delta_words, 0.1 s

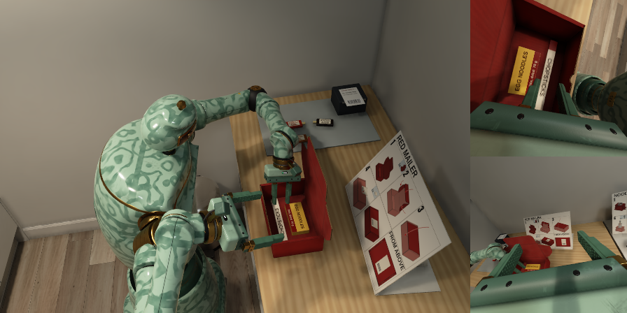R 7 779 577, 89 29 36, 35 8 -93, 110. L 61 1128 898, -9 89 -44, -98 -17 -14, 34. Base. Camera 1225, -6 71 70, 100 8 0

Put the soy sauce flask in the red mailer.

R right 0 tipaway 0 L right 2 up 23 away 44 tipaway 1 ccw 5 open 4 B500500500
